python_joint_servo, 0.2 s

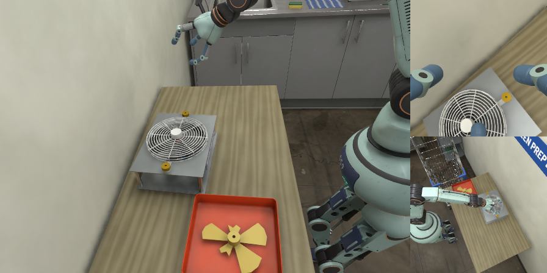R joints 19 12 101 8 13 142, 614 -203 1196, 71 -23 -66, -70 -32 -64, 80, tips 0 -48 146, 41 24 147, -42 24 146. Torso joints 303. Base. Camera 449 660 1563, 11 -75 -65, -99 -9 -7
arm.servo_j([0.327, 0.218, 1.757, 0.135, 0.225, 2.477])
arm.gripper.move(0.080)
arm.move_thumb(0.000, -0.048, 0.146)
arm.move_index(0.041, 0.024, 0.147)
arm.move_middle(-0.042, 0.024, 0.146)
torso.move(0.303)
base.move(0.000, 0.000, 0.000)

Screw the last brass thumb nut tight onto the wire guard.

finish()
